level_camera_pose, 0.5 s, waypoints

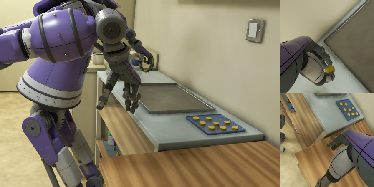R -45 263 733, -17 97 -20, 64 26 72, 96, tips 15 -12 123, 23 106 124, 6 106 125, -10 40 66. L 55 349 1654, -1 100 0, -100 -1 -9, 17, tips 16 -32 124, 23 -64 125, 6 -64 124, -11 -42 57. Base. Camera 441, 2 29 96, 100 -7 0
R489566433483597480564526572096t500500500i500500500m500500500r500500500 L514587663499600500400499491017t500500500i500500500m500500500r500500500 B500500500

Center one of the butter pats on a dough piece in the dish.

Ri499500500 L481588704500600500401500489003t500496499i500502500m500502499
